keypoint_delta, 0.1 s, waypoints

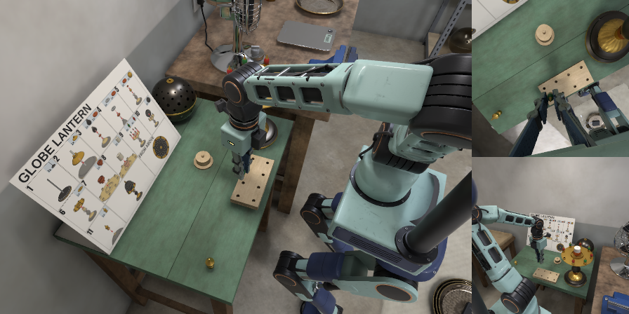R 14 681 484, -1 100 0, 57 0 82, 15. Camera 799, 0 79 61, 100 0 0

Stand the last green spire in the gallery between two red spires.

R527430555504500505499499497
